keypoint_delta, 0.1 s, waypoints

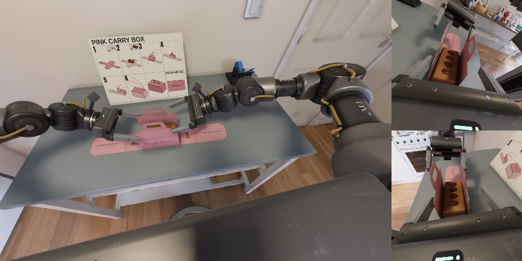R -87 396 355, -92 37 -10, -16 -14 98, 110. L -216 396 311, 92 37 10, 16 -14 -98, 110. Camera 508, 0 80 59, 100 0 0

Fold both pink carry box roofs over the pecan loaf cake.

R499505503498487512506514471 L500505497498514510500489503
